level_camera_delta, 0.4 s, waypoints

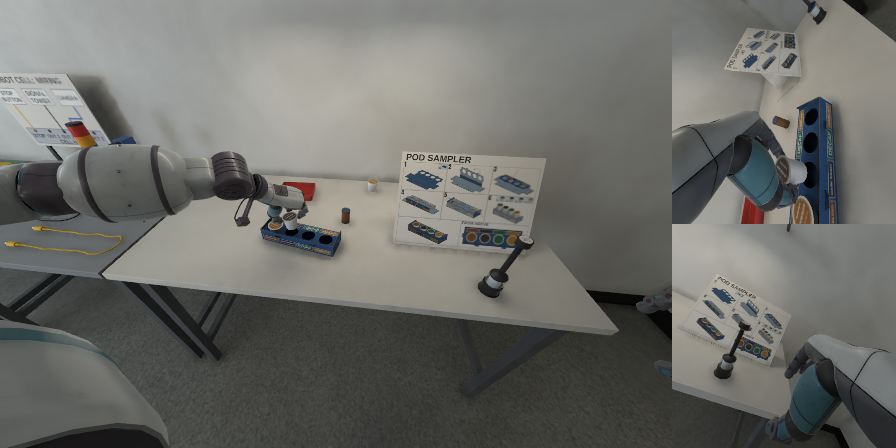R 535 377 163, 2 92 38, 28 -38 88, 49, tips 22 11 153, 22 105 155, 9 54 93. L -149 447 568, -13 90 42, -94 2 -34, 26, tips 22 -25 154, 22 -89 155, 9 -54 89. Base. Head 30 40. Camera 545, 0 64 77, 100 0 0

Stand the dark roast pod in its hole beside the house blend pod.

R500501500500499500501t500500500i500500500m500500500 L500506496497500504497t499498499i500502500m500500500 B500500500
